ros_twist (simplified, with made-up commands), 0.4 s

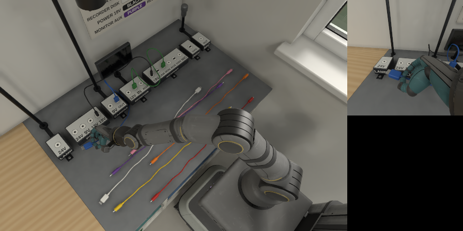R 583 328 876, 16 67 -73, 97 -23 0, 0, tips 14 29 91, 16 44 92, 6 37 55. Base. Camera 213 326 1655, 29 -34 -90, -69 -72 5

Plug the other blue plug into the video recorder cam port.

twist: {linear: {x: 0.000, y: 0.000, z: 0.003}, angular: {x: 0.00, y: 0.00, z: 0.00}}
gripper: {position: 0.001}
thumb: {thumb_x: 0.000, thumb_y: 0.000, thumb_z: 0.000}
index: {index_x: 0.000, index_y: 0.000, index_z: 0.000}
middle: {middle_x: 0.000, middle_y: 0.000, middle_z: 0.000}
cmd_vel: {linear: {x: 0.000, y: 0.000}, angular: {z: 0.000}}
